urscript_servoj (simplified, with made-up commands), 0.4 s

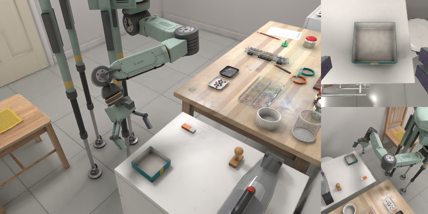R joints 52 95 94 104 122 98 -109, 208 -592 105, 43 -44 -79, -72 -69 0, 120. Torso joints 580. Camera 250 -1193 738, 5 77 -64, 100 -8 -1
servoj([0.9156, 1.6651, 1.6462, 1.8176, 2.1223, 1.7094, -1.9091])
rq_move(1)
set_torso([0.580])

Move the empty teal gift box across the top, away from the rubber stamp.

servoj([0.9159, 1.6686, 1.6407, 1.8224, 2.1168, 1.7146, -1.9113])
